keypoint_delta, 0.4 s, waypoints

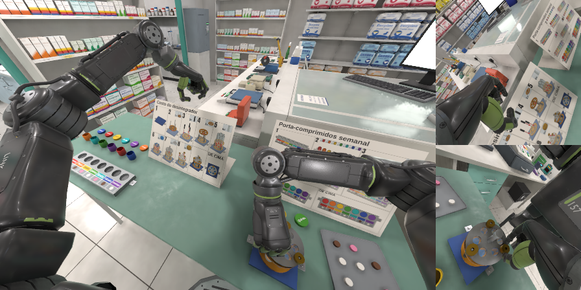R 133 438 121, 0 100 0, 8 0 -100, 8, tips 11 31 124, 19 62 125, 7 45 69, -10 42 61, -22 41 56. L -88 232 522, 1 100 0, -87 0 -49, 16, tips 17 -25 107, 17 -69 108, 7 -44 74, -10 -41 66, -21 -39 60. Base. Camera 553, 0 65 76, 100 0 0

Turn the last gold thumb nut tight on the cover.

R500500500500500505500500496t506496500i496505500m500500500r500500500l500500500 L500500500496500498504500502t499500500i500501500m500500499r500500500l500500500 B500500500
